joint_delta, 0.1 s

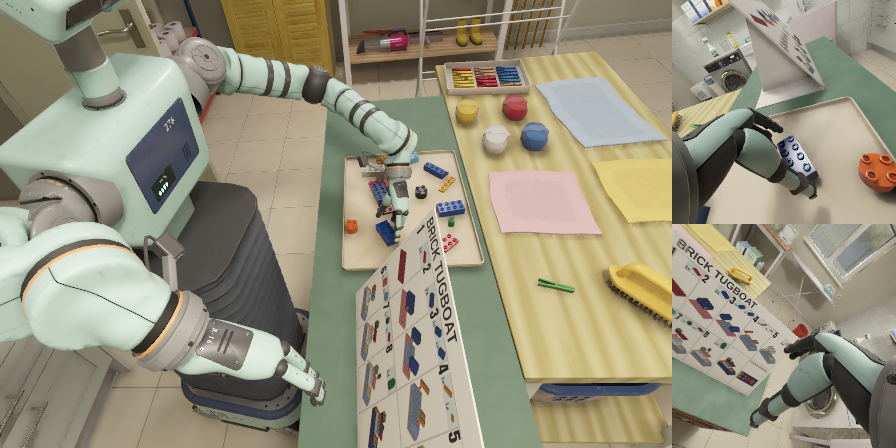R joints 17 129 -4 119 122 -55 49, 429 -362 352, -1 0 -100, 100 0 -1, 81, tips 13 -10 103, 18 89 104, 3 90 105. L joints 48 50 -51 87 114 -63 -3, 480 136 37, -31 -21 -93, -57 82 0, 55, tips 13 7 104, 13 -85 105, 5 -36 62. Torso joints 260. Base. Camera 570 -483 748, -23 64 -74, 97 22 -11

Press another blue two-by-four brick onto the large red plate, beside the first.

R499500501500500500500500 L508537470614305559600499t500500500i500500500m500500499 B500500500
